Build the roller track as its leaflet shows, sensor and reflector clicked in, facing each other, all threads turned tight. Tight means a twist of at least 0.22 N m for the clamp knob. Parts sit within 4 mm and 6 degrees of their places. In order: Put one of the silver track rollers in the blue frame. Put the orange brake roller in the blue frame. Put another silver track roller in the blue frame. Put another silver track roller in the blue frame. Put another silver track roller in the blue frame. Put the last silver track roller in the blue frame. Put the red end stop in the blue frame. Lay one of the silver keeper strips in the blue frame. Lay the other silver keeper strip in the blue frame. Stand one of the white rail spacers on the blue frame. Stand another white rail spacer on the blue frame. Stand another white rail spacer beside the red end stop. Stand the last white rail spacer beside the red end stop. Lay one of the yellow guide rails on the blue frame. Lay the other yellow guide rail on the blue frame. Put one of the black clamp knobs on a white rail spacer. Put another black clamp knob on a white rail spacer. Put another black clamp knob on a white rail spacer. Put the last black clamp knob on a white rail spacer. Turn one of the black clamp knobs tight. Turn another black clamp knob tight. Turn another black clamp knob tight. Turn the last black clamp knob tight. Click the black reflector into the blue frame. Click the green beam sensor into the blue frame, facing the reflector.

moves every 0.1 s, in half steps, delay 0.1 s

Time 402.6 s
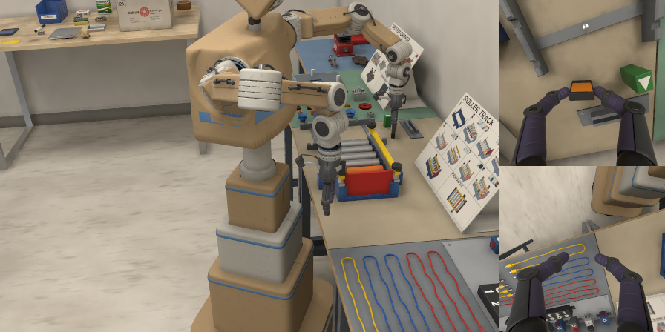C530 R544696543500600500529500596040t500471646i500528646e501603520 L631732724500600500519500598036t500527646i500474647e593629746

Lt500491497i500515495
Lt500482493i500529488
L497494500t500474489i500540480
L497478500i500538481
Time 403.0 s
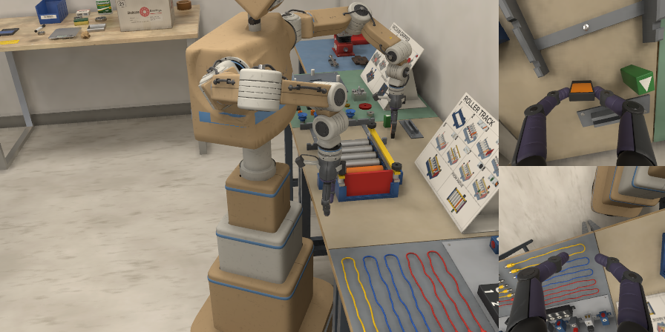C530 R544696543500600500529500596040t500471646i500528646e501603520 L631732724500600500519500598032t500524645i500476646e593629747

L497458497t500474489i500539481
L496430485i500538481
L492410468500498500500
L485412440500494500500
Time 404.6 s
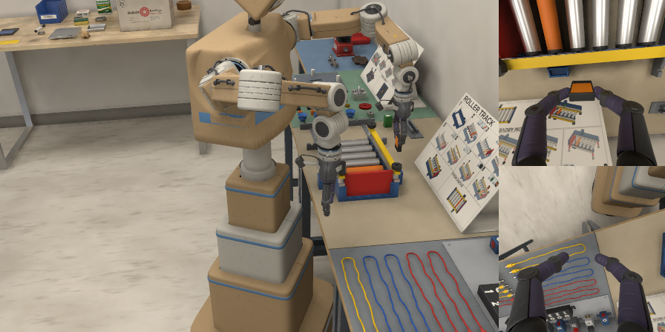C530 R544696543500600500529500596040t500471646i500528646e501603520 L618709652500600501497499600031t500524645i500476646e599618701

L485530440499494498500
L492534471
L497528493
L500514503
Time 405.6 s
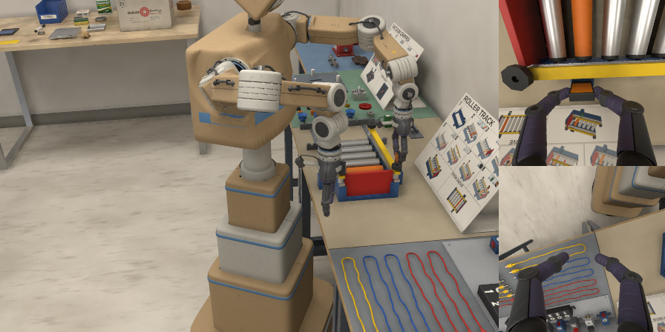C530 R544696543500600500529500596040t500471646i500528646e501603520 L615717640501600500494500600031t500524645i500476646e595625686

hold
hold
L498498504
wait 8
L497504503
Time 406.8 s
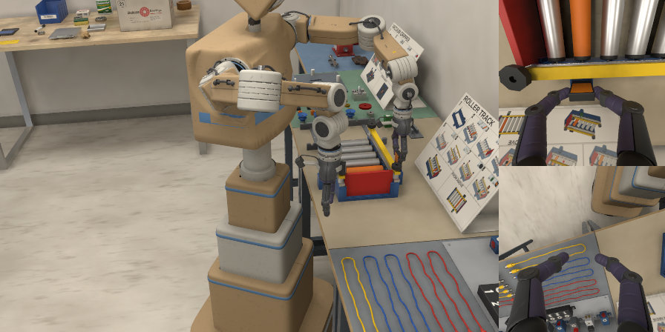C530 R544696543500600500529500596040t500471646i500528646e501603520 L615717641501600500494500600031t500524645i500476646e595625687

L497512503
L500512503
L500510503
L497508503
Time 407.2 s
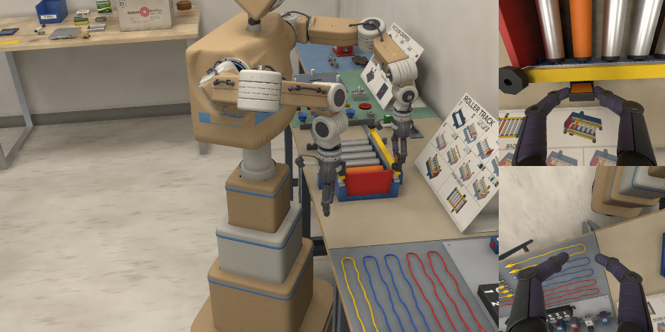C530 R544696543500600500529500596040t500471646i500528646e501603520 L615719641500600500494500600031t500524645i500476646e595627686

L497508503
hold
hold
hold
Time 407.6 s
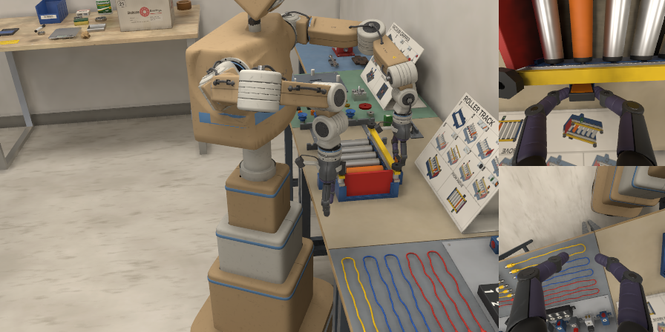C530 R544696543500600500529500596040t500471646i500528646e501603520 L615721641500600500494500600031t500524645i500476646e595628685

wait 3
L498504504
L498510504
L497512503
L497516503
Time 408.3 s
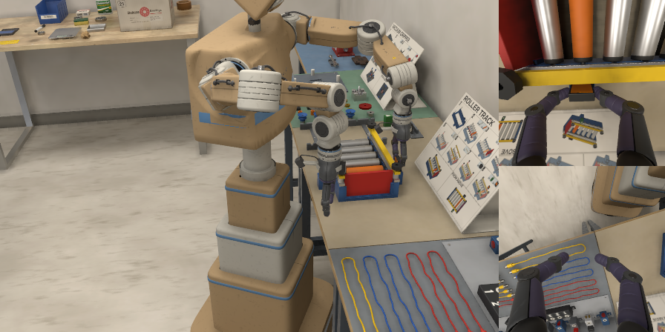C530 R543696543500600500529500596040t500471646i500528646e501603520 L615722641501600500494500600031t500524645i500476646e595629685

L498516504
L498514504
L498508504
L498502504
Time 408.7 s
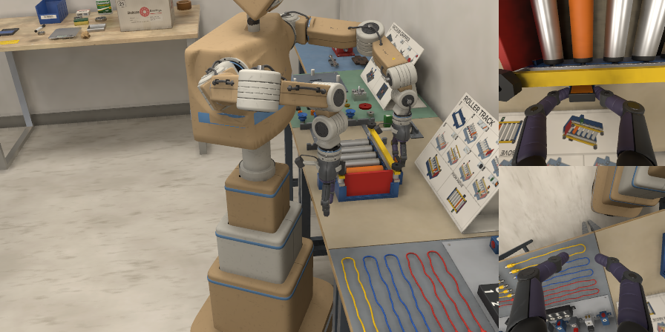C530 R543696543500600500529500596040t500471646i500528646e501603520 L615722641501600500494500600031t500524645i500477646e595629685

L498496504
L498492504
hold
hold
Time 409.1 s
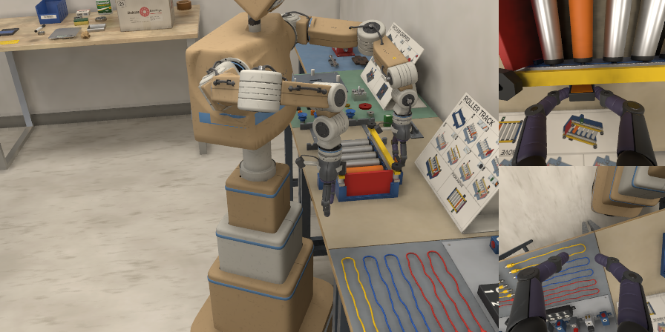C530 R544696543500600500529500596040t500471646i500528646e501603520 L615722641500600500494500600031t500524645i500477646e595629685

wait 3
L498496504
L498498504t500480493i500530487
Lt500493498i500511497
Lt500501500i500499500
Lt500503500i500497500
Lt500505500i500496500
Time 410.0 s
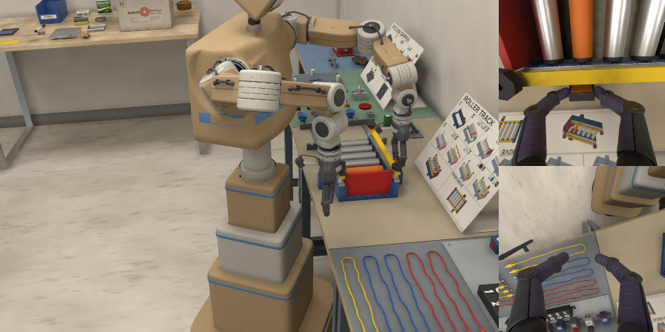C530 R544696543500600500529500596040t500471646i500528646e501603520 L615722641501600500494500600035t500526645i500474646e595629686

Lt500506500i500494500
L497500503
Li500497500
Lt500500501
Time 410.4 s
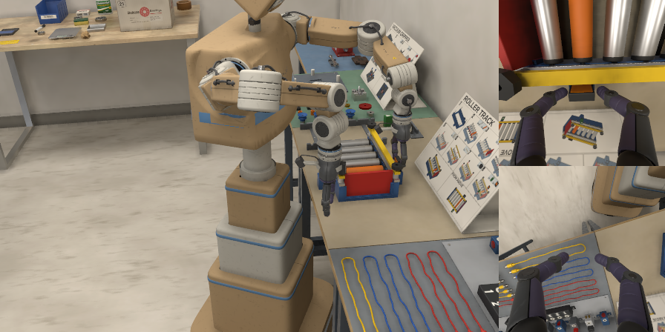C530 R544696543500600500529500596040t500471646i500528646e501603520 L615722641501600500494500600046t500532645i500469646e595629686

Lt500500501
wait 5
L498476504
L498452504500502500500t500495500i500505500
L500438516500510500500e503452513
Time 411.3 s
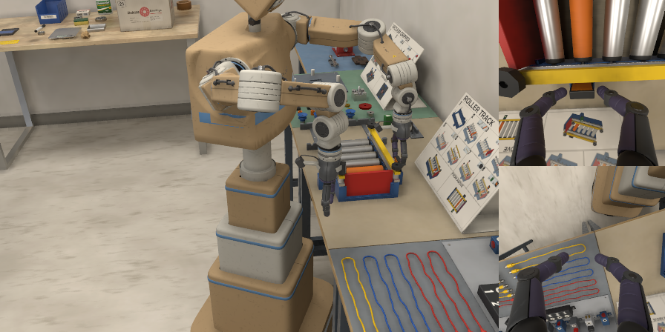C530 R544696543500600500529500596040t500471646i500528646e501603520 L615719641501600500494500600046t500532646i500469646e595628686

L502436532501522502500t500495500e509450527
L506456559501544502500t500496500i500504500e513462548
L511484584501566502500t500493498i500509498e517474569
L514496604500582503500t500498500i500502500e515474586
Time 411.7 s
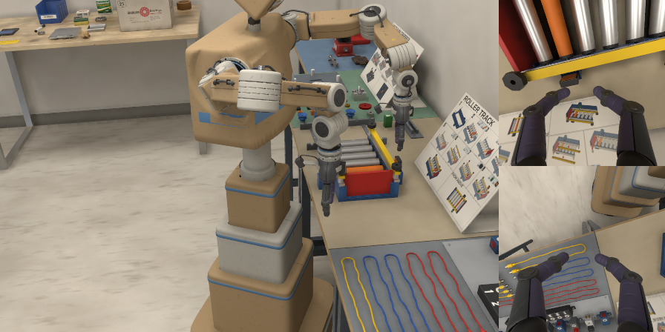C530 R544696543500600500529500596040t500471646i500528646e501603520 L616709650501600500519499598034t500525646i500474646e597618694

L516496616500592503500t500492498i500511497e510476592
L516496616500592500500t500502501i500498501e503480590
L516498618500594500500e497488592
L514498617501596502500e493502590
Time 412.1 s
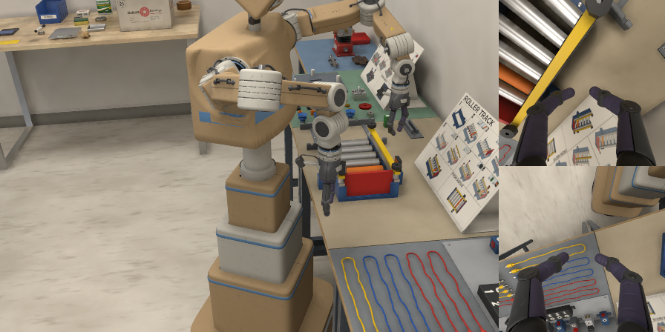C530 R544696543500600500529500596040t500471646i500528646e501603520 L620708674500600500577500564024t500521645i500480645e600612715

L516498616501596502500e488508587
L516498616500594500500e482512583
L516498613500594500500e477508577
L515498611502594499500e474512573
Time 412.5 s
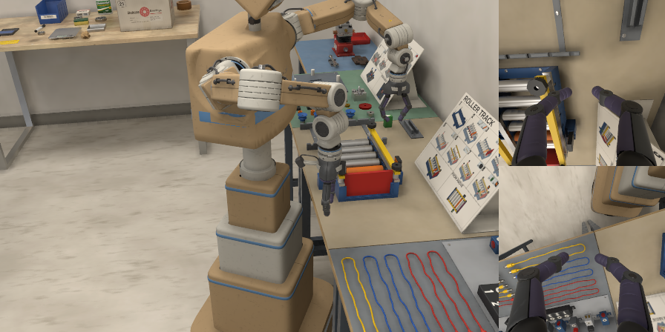C530 R544696543500600500529500596040t500471646i500528646e501603520 L624709700500600499600500497031t500524646i500477646e596613736

L515498611502594499500
L516498616502596499500e471510557
L516496613502594499500e474510547
L514496607500590500500e476514540
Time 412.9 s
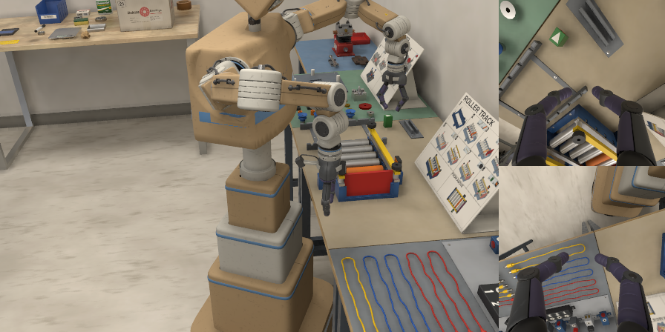C530 R544696543500600500529500596040t500471646i500528646e501603520 L628709724500600500573500432031t500524646i500477646e589615752

L514498597500582500500
L509510575502566499500
L507520553502548499500e498518507
L503528529502526499500e503524503
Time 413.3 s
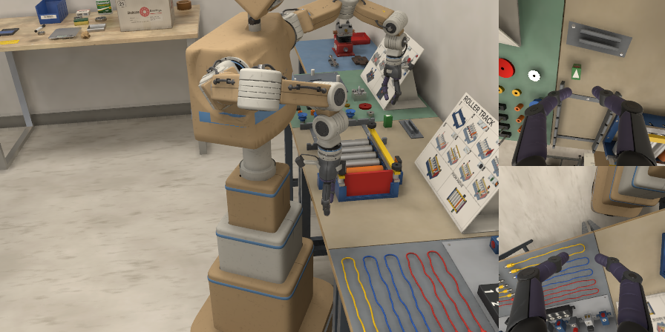C530 R544696543500600500529500596040t500471646i500528646e501603520 L631711744499600499527499404031t500524646i500476646e585618759

L499528511502510499500e504522499
L498514501
L496502498
hold
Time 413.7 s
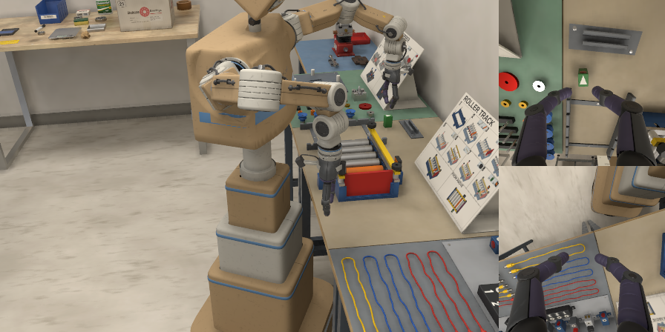C530 R544696543500600500529500596040t500471646i500528646e501603520 L632716746499600500519500402031t500524646i500476646e585622760

hold
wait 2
L497496497
L498496494
hold
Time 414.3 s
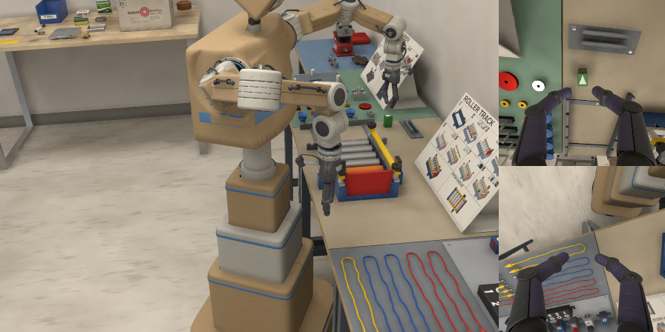C530 R544696543500600500529500596040t500471646i500528646e501603520 L631716746500600500519500402031t500524646i500476646e585622760

hold
hold
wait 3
L497510500500502500500
L497524500
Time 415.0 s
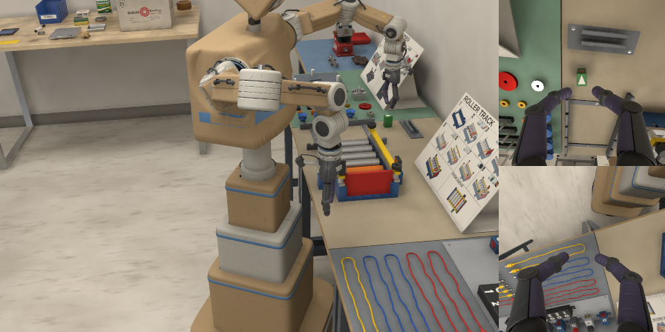C530 R544696543500600500529500596040t500471646i500528646e501603520 L632716746500600500519500402031t500524646i500476646e585622760

L496542501500504500500
L496554501
L497550500
L497536500500500497500t500495500i500504500
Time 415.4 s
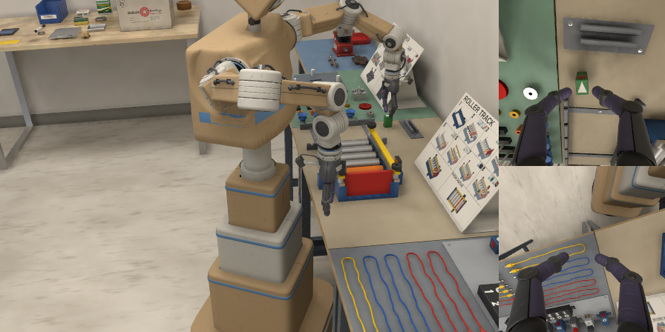C530 R544696543500600500529500596040t500471646i500528646e501603520 L631727746499600500517500401031t500524646i500476646e587626758

L496522498
L496512498t500495500i500505500
L497504500t500495500i500504500
Lt500495500i500504500
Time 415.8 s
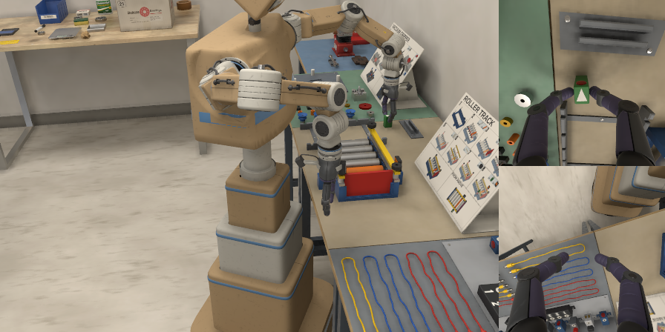C530 R544696543500600500529500596040t500471646i500528646e501603520 L631732746500600500517500401021t500519646i500481646e587629756

Lt500499500i500505500
Lt500491496i500514495
L497494500t500481491i500527487
L497478500t500473486i500536478
L497456500t500475487e492488509
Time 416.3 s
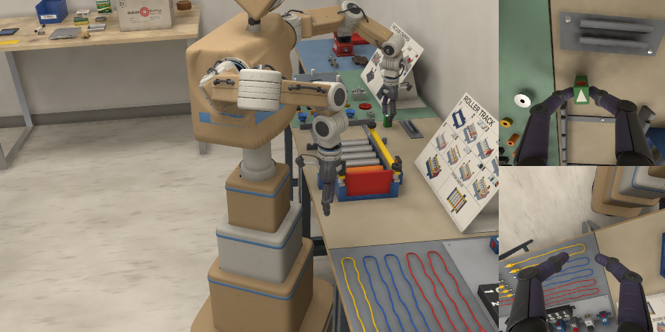C530 R544696543500600500529500596040t500471646i500528646e501603520 L631732746500600500517500401016t500516646i500483646e587629757

L497424497t500474487i500536479e488476514
L494398492e487460513
L482388478e486450514
L470394463500502503500
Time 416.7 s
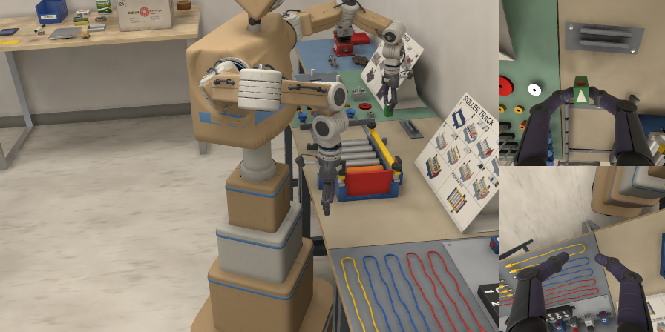C530 R544696543500600500529500596040t500471646i500528646e501603520 L631717745501600500517500401015t500515645i500484646e584624761

L455414441
L441438424501502502500e498464494
L434464412501502502500e507468484
L429482406500504503500e516472475
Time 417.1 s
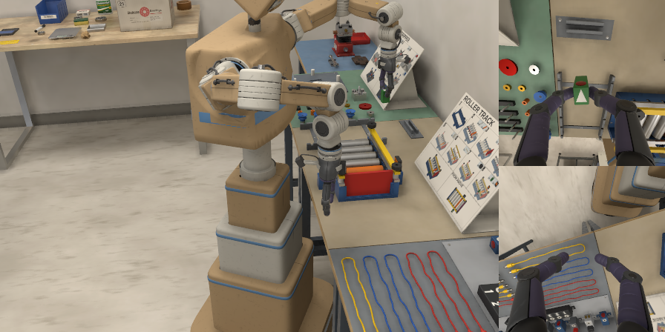C530 R544696543500600500529500596040t500471646i500528646e501603520 L622699733501600500516500401015t500515645i500484646e581615764

L428492404e522472464
L426496405500502503500e529478456
L425498404e534480444
L425498404498502501500e537478431
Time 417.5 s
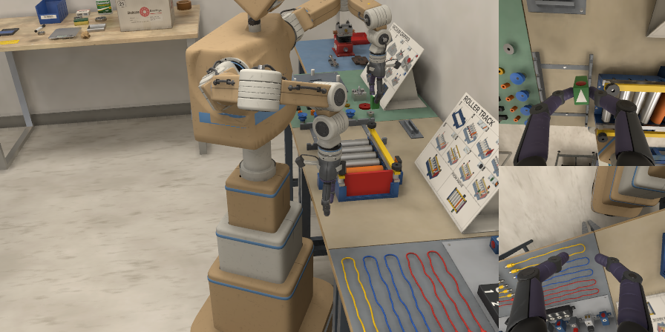C530 R544696543500600500529500596040t500471646i500528646e501603520 L608696713501600501513501401015t500515645i500484646e585610757

L428498404498504501500e538478420
L426498405e537482409
L425498404498502504500e532484397
L425498404498504504500e526486386
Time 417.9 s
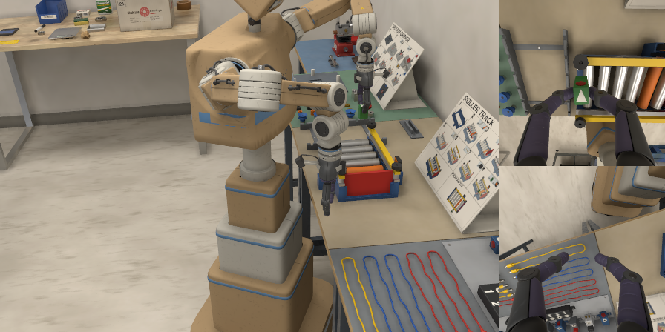C530 R544696543500600500529500596040t500471646i500528646e501603520 L593696692501600501512501401015t500515645i500484646e593605740

L426498405e516486379
L426500405498502501500
L428498407498502501500
L429498408498504501500
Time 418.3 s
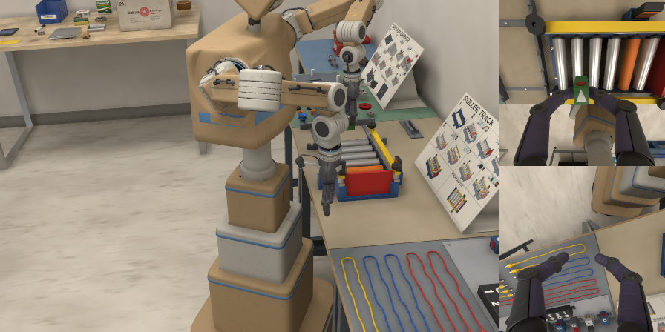C530 R544696543500600500529500596040t500471646i500528646e501603520 L577697670501600501509501400015t500515645i500484646e596602713

L429500408
L430506410498502501500
L436526418498502501500
L443548426
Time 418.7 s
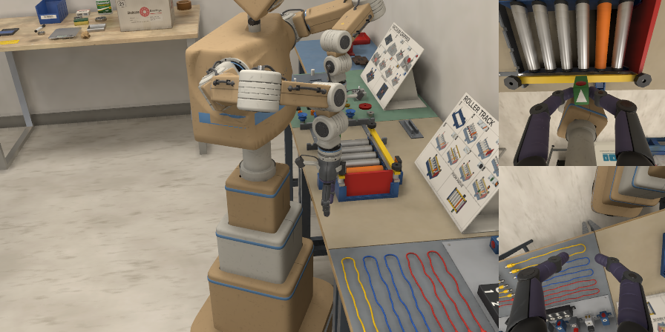C530 R544696543500600500529500596040t500471646i500528646e501603520 L562697650500600501507501400015t500515645i500484646e591603686

L461566452497502500500
L477574475
L491560492
L498538501
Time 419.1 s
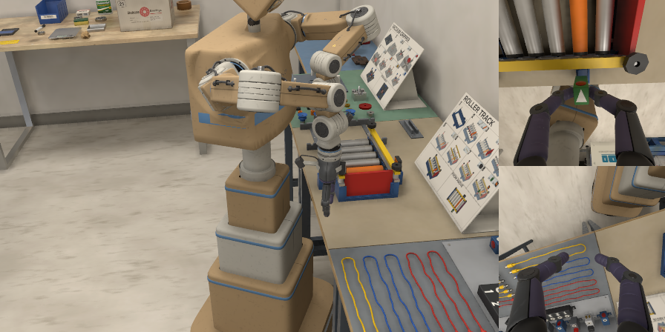C530 R544696543500600500529500596040t500471646i500528646e501603520 L553711637500600501506501400015t500515645i500484646e585614670

L501516504
hold
L500498503
hold
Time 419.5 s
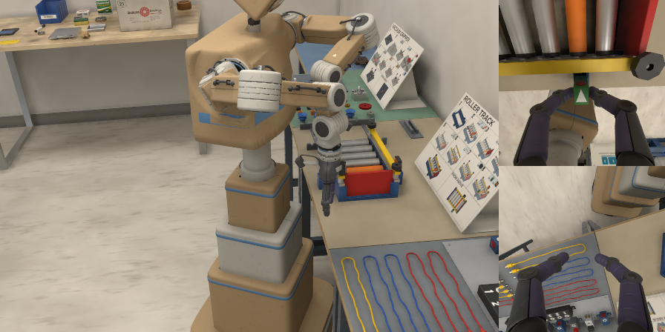C530 R544696543500600500529500596040t500471646i500528646e501603520 L552717637500600500506500400015t500515645i500484646e585618669

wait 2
L499498506
hold
L499498506
hold
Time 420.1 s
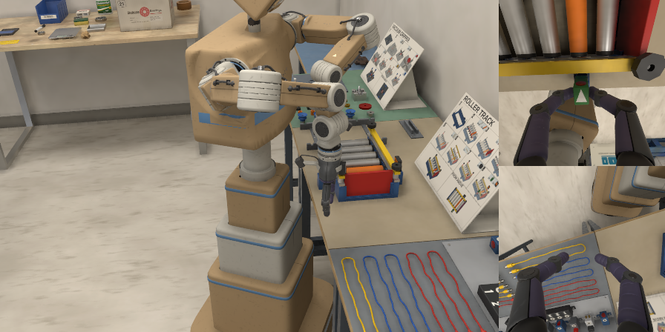C530 R544696543500600500529500596040t500471646i500528646e501603520 L553717637500600500506500400015t500515645i500484646e585618669

hold
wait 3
L498506501
L498514501
L498514501
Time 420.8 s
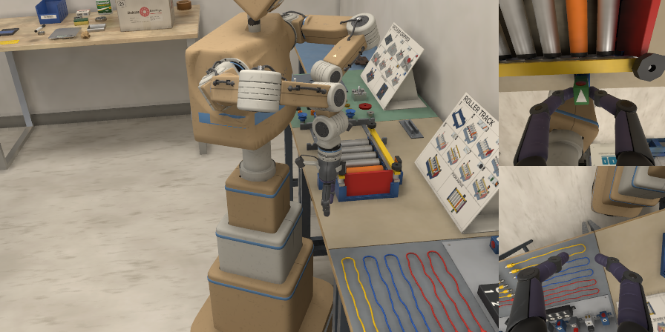C530 R544696543500600500529500596040t500471646i500528646e501603520 L553717637500600500506500400015t500515645i500484646e585619669

L500510503
L498508504
L498508504
hold
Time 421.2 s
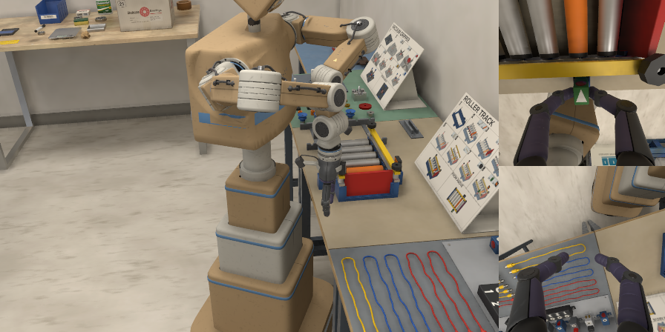C530 R544696543500600500529500596040t500471646i500528646e501603520 L553720637500600500506500400015t500515645i500484646e585622669

hold
hold
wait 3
L500504503
L498510501
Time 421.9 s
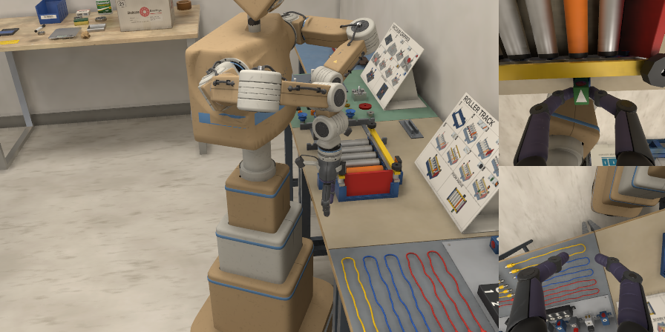C530 R544696543500600500529500596040t500471646i500528646e501603520 L553721637500600500506500400015t500515645i500484646e585622669

L498512501
L500516503
hold
L498512504
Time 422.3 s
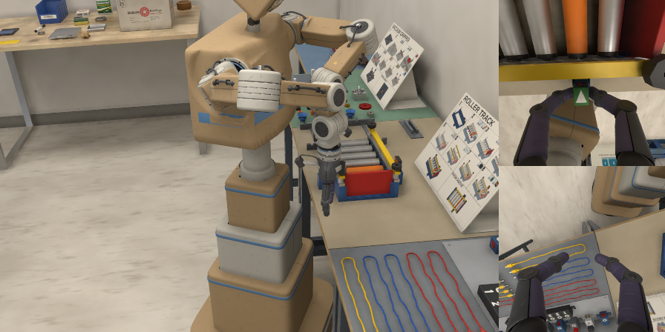C530 R543696543500600500529500596040t500471646i500528646e501603520 L553723637500600500506500400015t500515645i500483645e585623668

L498508504
L498502504
L498496504
L498492504
hold
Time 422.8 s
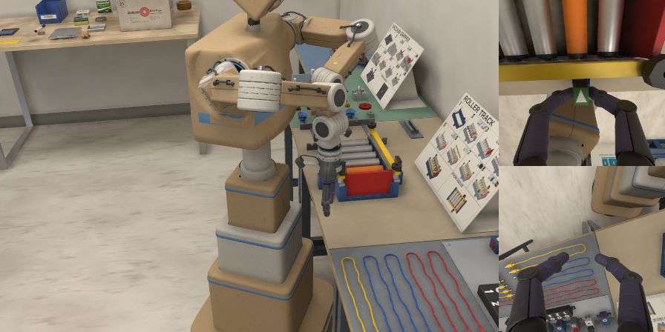C530 R544696543500600500529500596040t500471646i500528646e501603520 L553722637500600500506500400015t500515645i500483645e585623668

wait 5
L498498504t500480491i500528487
Lt500493498i500510497
Lt500501500i500499500
Lt500503500i500497500
Lt500504500i500495500
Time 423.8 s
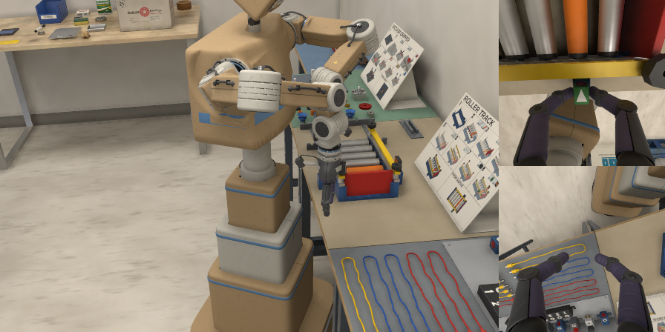C530 R544696543500600500529500596040t500471646i500528646e501603520 L553722637500600500506500400019t500518646i500482646e585623668

L498500501t500507500i500494500
hold
Li500498500
Lt500501500
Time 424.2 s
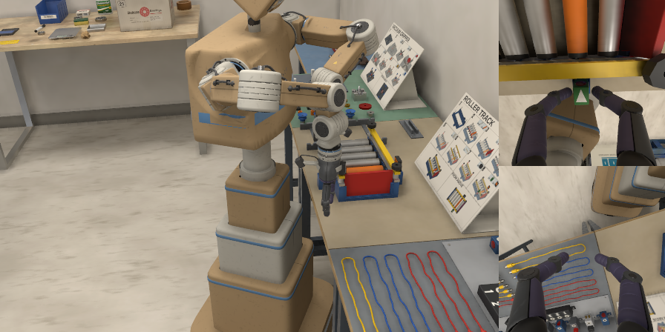C530 R544696543500600500529500596040t500471646i500528646e501603520 L553722637500600500506500400031t500524646i500476646e584623668

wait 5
L500478503
L501452504
L506420511
L514400520t500506500i500493501
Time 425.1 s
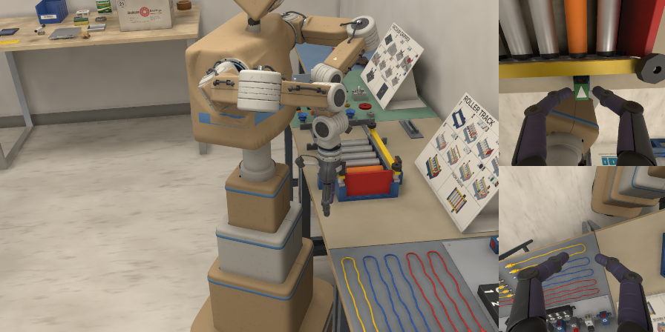C530 R544696543500600500529500596040t500471646i500528646e501603520 L553717637500600500506500400032t500525646i500476646e585619669

L534406542t500517500i500483501
L554422564i500484500
L570454580t500510500
L577478589
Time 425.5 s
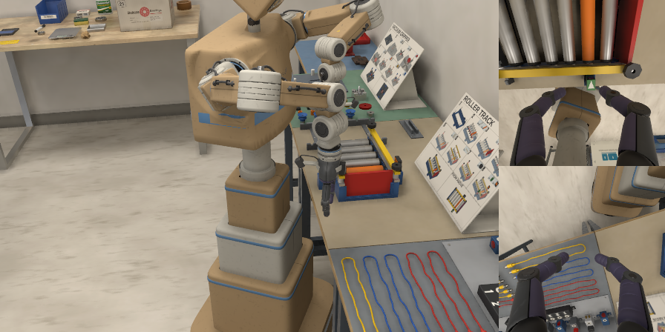C530 R544696543500600500529500596040t500471646i500528646e501603520 L560698645500600499506499400058t500538646i500464647e590605683

L575492586i500498500e525490608
L563498575e514496591
L545498556
L526498533
